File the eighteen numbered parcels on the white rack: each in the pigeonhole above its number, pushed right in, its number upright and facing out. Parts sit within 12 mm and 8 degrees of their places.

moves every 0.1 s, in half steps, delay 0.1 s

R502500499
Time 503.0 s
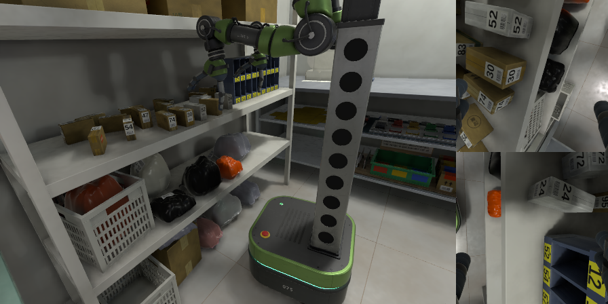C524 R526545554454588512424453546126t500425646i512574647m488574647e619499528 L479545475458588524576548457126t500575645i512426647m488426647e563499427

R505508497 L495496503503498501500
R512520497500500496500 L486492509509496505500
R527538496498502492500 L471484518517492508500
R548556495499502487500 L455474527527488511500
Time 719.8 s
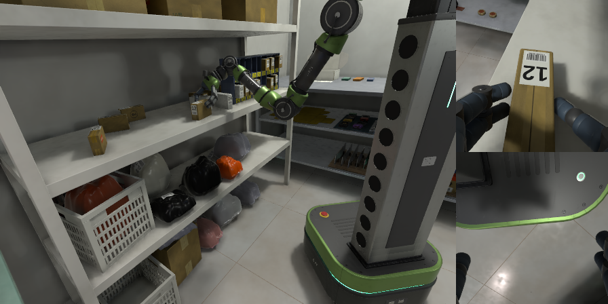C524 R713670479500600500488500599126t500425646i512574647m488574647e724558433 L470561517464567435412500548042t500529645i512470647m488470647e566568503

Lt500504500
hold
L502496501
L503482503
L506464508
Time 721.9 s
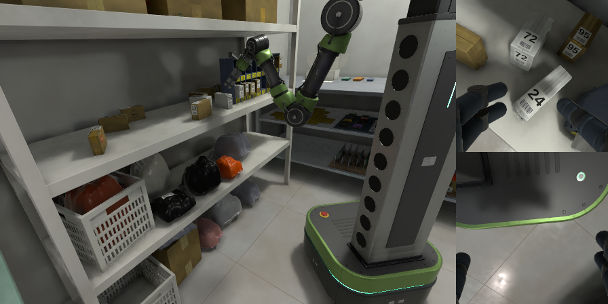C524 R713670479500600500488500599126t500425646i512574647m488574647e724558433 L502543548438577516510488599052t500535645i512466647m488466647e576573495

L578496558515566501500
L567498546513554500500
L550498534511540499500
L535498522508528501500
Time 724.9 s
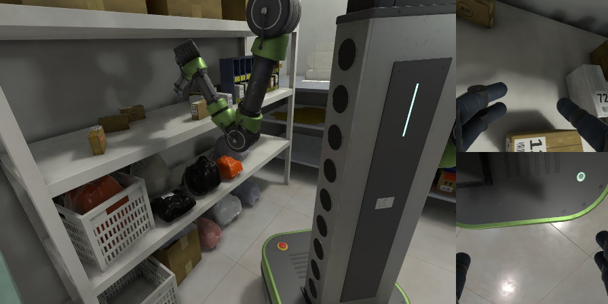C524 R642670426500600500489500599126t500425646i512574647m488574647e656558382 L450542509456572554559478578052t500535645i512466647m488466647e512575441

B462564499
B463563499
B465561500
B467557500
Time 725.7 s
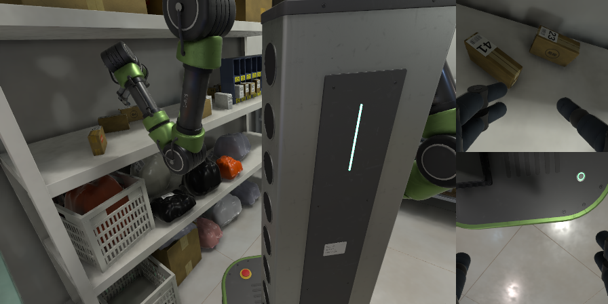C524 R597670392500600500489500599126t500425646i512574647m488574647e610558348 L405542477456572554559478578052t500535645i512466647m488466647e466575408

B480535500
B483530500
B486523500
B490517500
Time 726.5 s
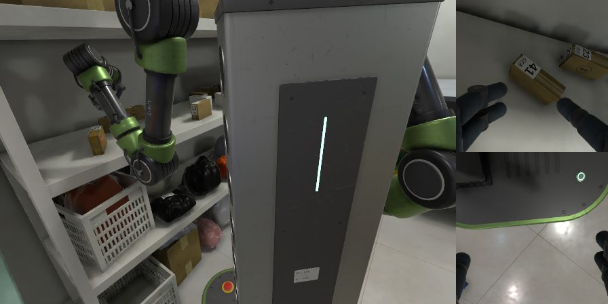C524 R581670380500600500489500599126t500425646i512574647m488574647e592558334 L389542465456572554559478578052t500535645i512466647m488466647e448575394

hold
hold
hold
L511500506502506501500
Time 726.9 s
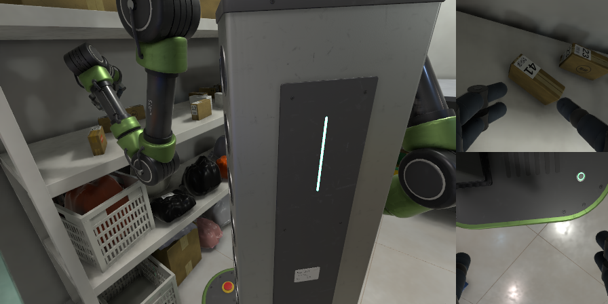C524 R581670380500600500489500599126t500425646i512574647m488574647e592558334 L389542465456572554559478578052t500535645i512466647m488466647e448575394

L525500513503514503500
L549502524506526506500
L568504535510536508500
L592506547515548511500
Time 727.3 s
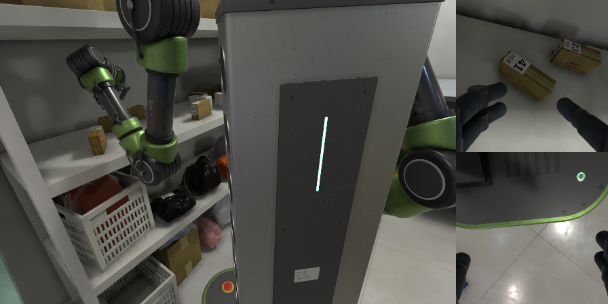C524 R581670380500600500489500599126t500425646i512574647m488574647e592558334 L394543467460570559566478571052t500535645i512466647m488466647e449575394

L612506558519558513500
L628506565522566516500
L638508568524572516500
L640510569526574517500
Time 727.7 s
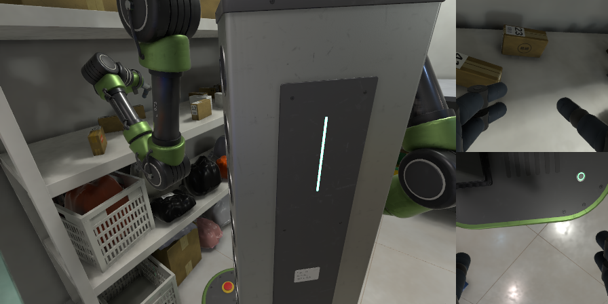C524 R581670380500600500489500599126t500425646i512574647m488574647e592558334 L413544478477560577587478543052t500535645i512466647m488466647e456577392

L640510569526574517500
L639512571526574517500
L637514570526572517500
L627516567527568515500
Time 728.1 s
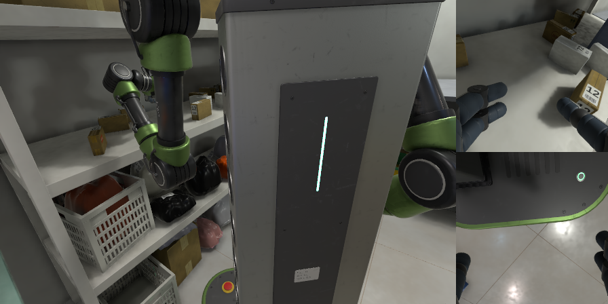C524 R581670380500600500489500599126t500425646i512574647m488574647e592558334 L437545490507547588599485500052t500535645i512466647m488466647e460577392

L615518561525562514500
L594520554521554513500
L574522545515544511500
L550520533512532508500
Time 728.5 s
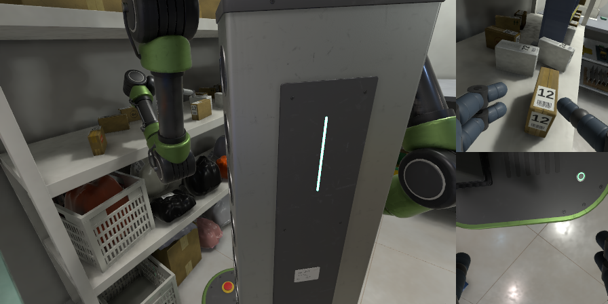C524 R581670380500600500489500599126t500425646i512574647m488574647e592558334 L456548500535537586593495465052t500535645i512466647m488466647e460576397

L532516523507522504500
L517510512
L509504505502506501500
hold
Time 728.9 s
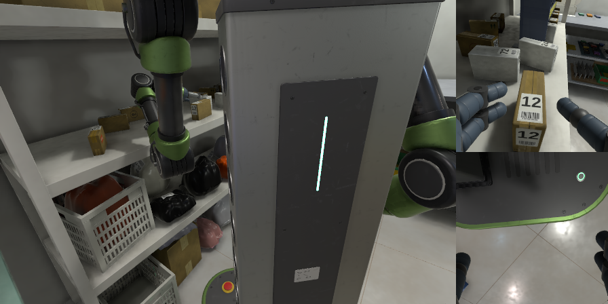C524 R581670380500600500489500599126t500425646i512574647m488574647e592558334 L462551504544534583588500453052t500535645i512466647m488466647e459575401

hold
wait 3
L497500497
hold
hold
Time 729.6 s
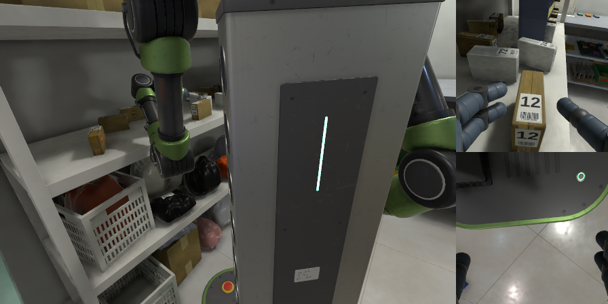C524 R581670380500600500489500599126t500425646i512574647m488574647e592558334 L462551504545534583588500452052t500535645i512466647m488466647e459575402

hold
hold
L503512503500502500500
L506526508
L508542513
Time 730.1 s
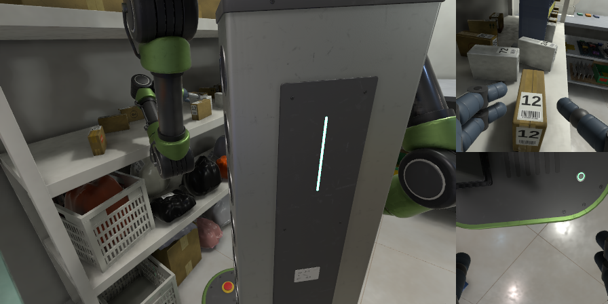C524 R581670380500600500489500599126t500425646i512574647m488574647e592558334 L462552504545534583588500452052t500535645i512466647m488466647e459575401

L508548513499502502500
L506546513
L505538510
L504524506
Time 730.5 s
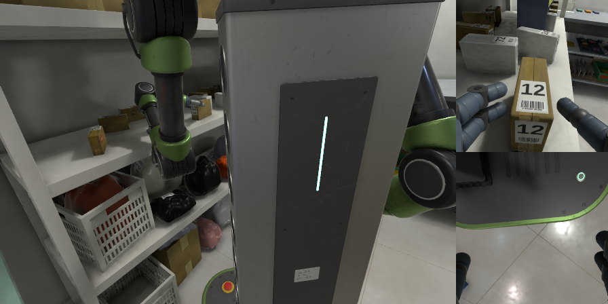C524 R581670380500600500489500599126t500425646i512574647m488574647e592558334 L463559506546534582587500451052t500535645i512466647m488466647e460576400

L504512501
hold
hold
hold
Lt500496500i500505500m500505500
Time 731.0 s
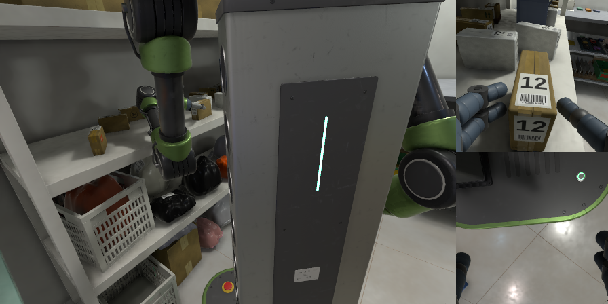C524 R581670380500600500489500599126t500425646i512574647m488574647e592558334 L464562507546534582587500451052t500535645i512466647m488466647e460576400

Lt500495500
Li500506500m500505500
Lt500495500i500506500m500505500
Lt500495500i500506500m500506500
Lt500495500i500506500
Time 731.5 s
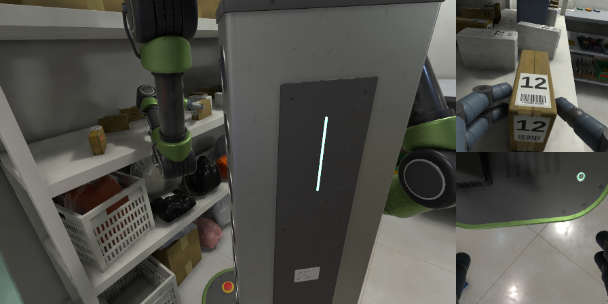C524 R581670380500600500489500599126t500425646i512574647m488574647e592558334 L464562507546535582587500451043t500530645i512471647m488471647e460576400

Lt500500501i500501500m500506500
Lt500497499i500503499m500503499
Lt500492498i500506498m500505498
Lt500488496i500509497m500507497
Lm500507498
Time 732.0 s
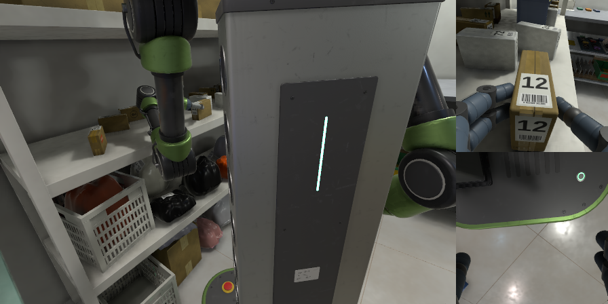C524 R581670380500600500489500599126t500425646i512574647m488574647e592558334 L464562507546535582587500451036t500527645i512475647m488475647e460576400

Li500509498m500508498
hold
hold
L500482500
L502468501500498500500
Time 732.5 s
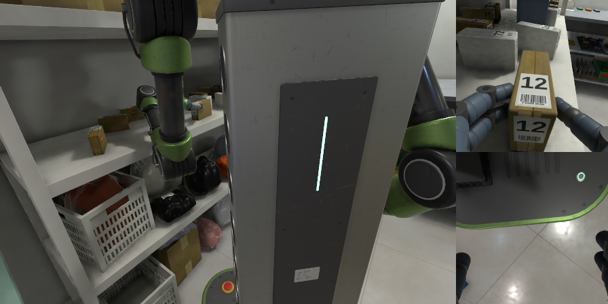C524 R581670380500600500489500599126t500425646i512574647m488574647e592558334 L464562507546535582587500451035t500526645i512474647m488474646e460576400

L510452503500492500500
L523446507500486500500
L542434518500474500500
L564426529500462500500
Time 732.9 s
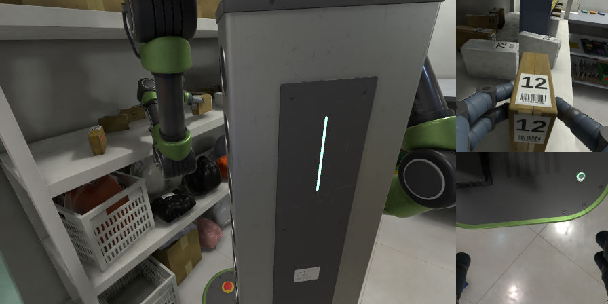C524 R581670380500600500489500599126t500425646i512574647m488574647e592558334 L466555508541535584590500456035t500526645i512474647m488474646e460576401

L587414541502452501500
L603410551502446501500
L610410557504444501500
L608418561504444499500
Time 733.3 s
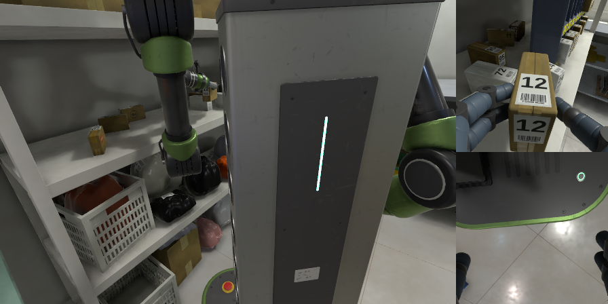C524 R581670380500600500489500599126t500425646i512574647m488574647e592558334 L477543515521536591597501477035t500526645i512474647m488474646e465576402

L607432565504446499500
L607446565504448499500
L610458568503450499500
L614468569501450498500
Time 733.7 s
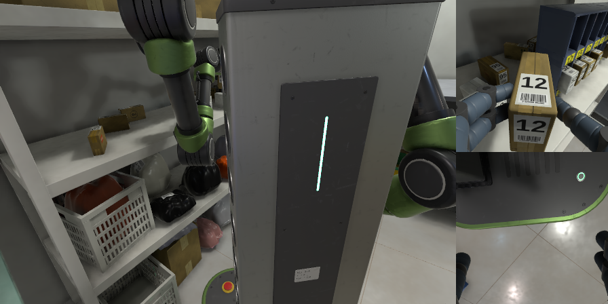C524 R581670380500600500489500599126t500425646i512574647m488574647e592558334 L496531527487534593599501513035t500526645i512474647m488474646e474573412

L617474572501448498500
L619480573500446500500
L617480574500446500500
L610482574500448500500
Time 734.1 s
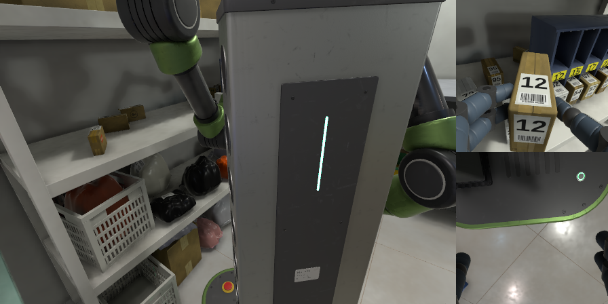C524 R581670380500600500489500599126t500425646i512574647m488574647e592558334 L515527539460535585591500542035t500526645i512474647m488474646e490565424

L597484572500452500500
L580486570499456502500
L558488567501460503500
L540490564502464501500
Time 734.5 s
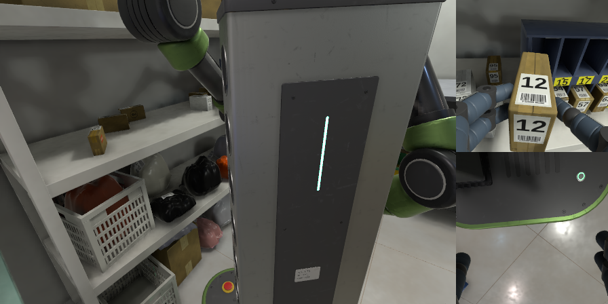C524 R581671380500600500489500599126t500425646i512574647m488574647e592558334 L529525550441535572577500563035t500526645i512474647m488474646e508550437

L521494553502470501500
L507494538502478501500
L499496521
hold
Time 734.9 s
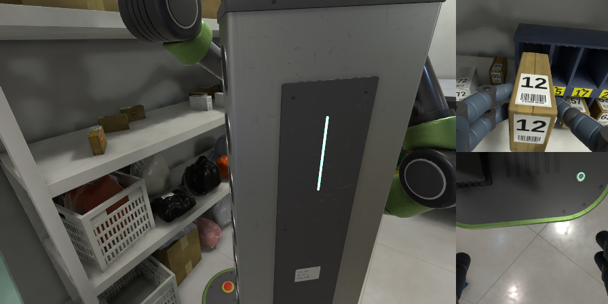C524 R581671380500600500489500599126t500425646i512574647m488574647e592558334 L535523559428534560564500577035t500526645i512474647m488474646e517534446

L497498501
L496498499500500500500
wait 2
L499498497
hold
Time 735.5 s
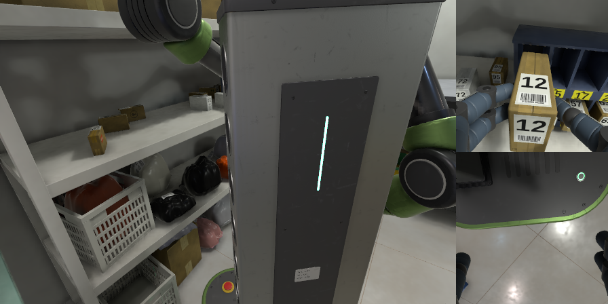C524 R581671380500600500489500599126t500425646i512574647m488574647e592558334 L534523561426534558562500578035t500526645i512474647m488474646e517531447

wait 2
L486498504500498500500
L475500511500496500500
L464500520
L460500525
L457500530
